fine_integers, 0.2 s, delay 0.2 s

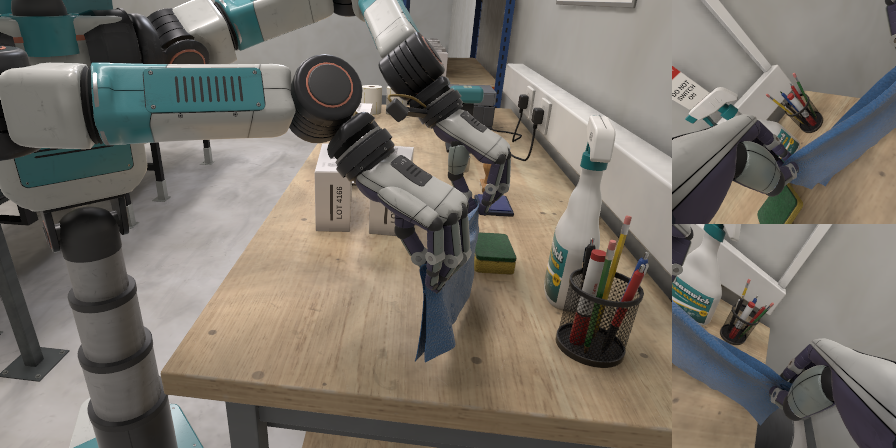R 611 251 1047, 12 6 -99, 88 45 14, 0, tips 22 42 121, 21 57 122, 4 55 123, -12 56 119, -28 57 107. L 516 443 1045, 6 3 -100, -89 -45 -7, 0, tips 21 -42 121, 21 -58 122, 4 -55 123, -13 -56 119, -28 -57 107. Camera 920 -111 1319, -73 54 -42, 59 80 0
61138,25149,104682,16070,26085,1856,0,2152,4207,12107,2107,5742,12161,402,5501,12261,-1206,5622,11937,-2779,5720,10727,51599,44252,104516,-26229,16187,-564,0,2123,-4248,12112,2107,-5767,12168,406,-5498,12259,-1282,-5598,11948,-2775,-5721,10728

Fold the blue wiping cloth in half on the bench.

59750,24233,103059,16106,26060,1852,0,2198,4464,12018,2123,5592,12160,401,5513,12267,-1203,5605,11930,-2767,5706,10725,50212,43374,102602,-26202,16220,-567,0,2115,-4530,12031,2121,-5593,12160,368,-5465,12284,-1302,-5625,11923,-2763,-5708,10725
